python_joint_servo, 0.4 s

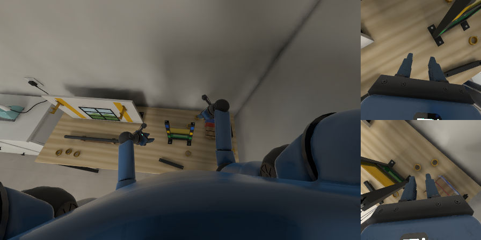R joints 10 1 106 18 -88 136, 511 -223 239, 36 25 -90, 59 -81 1, 26. L joints 4 -7 94 27 -72 116, 449 146 132, 29 -41 -87, -82 -57 0, 42. Torso joints 842. Base. Camera 94 -11 989, 47 -8 -88, -16 -99 0
right.servo_j([0.175, 0.012, 1.851, 0.311, -1.532, 2.377])
right.gripper.move(0.026)
left.servo_j([0.068, -0.126, 1.635, 0.464, -1.253, 2.024])
left.gripper.move(0.042)
torso.move(0.842)
base.move(0.000, 0.000, 0.000)

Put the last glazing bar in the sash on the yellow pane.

right.servo_j([0.385, -0.003, 1.743, 0.313, -1.383, 2.362])
